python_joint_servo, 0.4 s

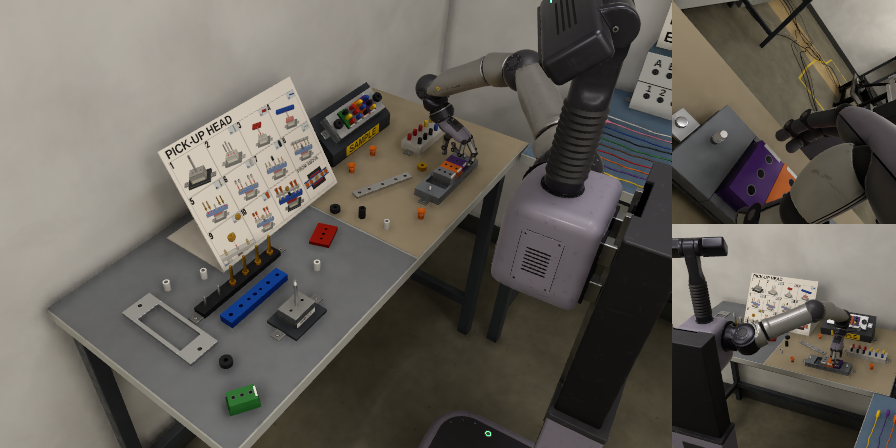R joints 119 52 15 66 130 94 -6, 387 -453 902, -1 0 -100, -100 9 1, 63, tips 13 1 105, 20 77 105, 5 76 105, -8 34 54. Torso joints 785. Base. Camera -60 872 1833, 40 -64 -65, -85 -53 0
arm.servo_j([2.084, 0.900, 0.267, 1.146, 2.262, 1.646, -0.097])
arm.gripper.move(0.063)
arm.move_thumb(0.013, 0.001, 0.105)
arm.move_index(0.020, 0.077, 0.105)
arm.move_middle(0.005, 0.076, 0.105)
arm.move_ring(-0.008, 0.034, 0.054)
torso.move(0.785)
base.move(0.000, 0.000, 0.000)

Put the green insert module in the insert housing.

arm.servo_j([2.288, 0.811, 0.276, 1.385, 2.325, 1.700, 0.090])
arm.gripper.move(0.066)
arm.move_thumb(0.013, -0.001, 0.105)
arm.move_index(0.019, 0.078, 0.105)
arm.move_middle(0.005, 0.078, 0.105)
arm.move_ring(-0.008, 0.034, 0.055)
base.move(0.000, 0.000, -0.001)
